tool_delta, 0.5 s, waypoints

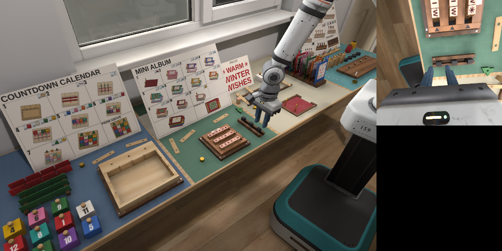R 280 614 728, -1 100 0, -55 0 83, 30. Base. Camera 1416, -2 65 76, 100 3 0

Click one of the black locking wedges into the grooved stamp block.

R499499528500500500500 B500500500
